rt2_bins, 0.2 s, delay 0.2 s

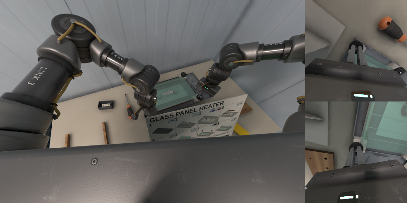R 451 -338 903, 0 0 -100, 76 65 0, 8. L 346 9 902, 0 0 -100, 81 58 0, 8. Base. Camera 117 -4 1455, 49 -3 -87, -6 -100 0

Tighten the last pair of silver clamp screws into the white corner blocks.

0 128 128 128 128 128 91 254 128 128 128 128 128 91 255 128 128 128
